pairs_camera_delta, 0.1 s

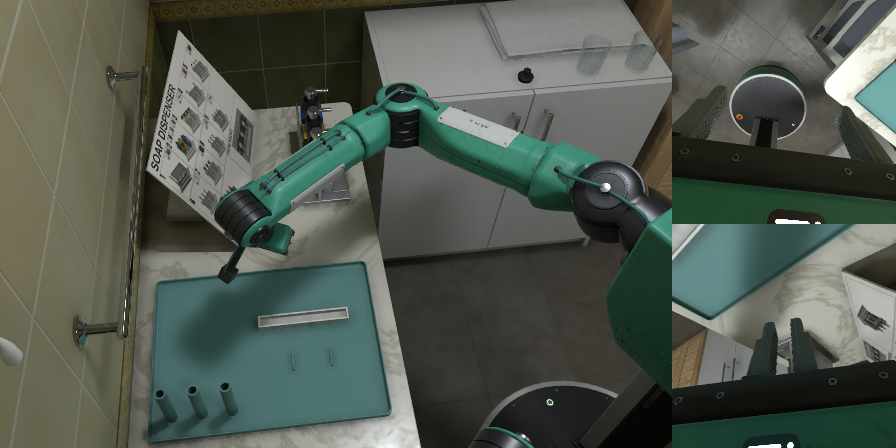R -123 38 1264, 13 23 97, -95 -26 19, 14. L 143 356 752, 0 61 79, -56 -65 50, 110. Base. Camera 1175, 0 -61 -79

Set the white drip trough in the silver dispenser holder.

R: position x=-17 y=+53 z=-9 rotation rx=+4.7 ry=-6.8 rz=-10.3 | L: position x=-1 y=+1 z=+0 rotation rx=+0.0 ry=+0.1 rz=-0.1 | base forward=+0 left=+0 turn_left=+0.0
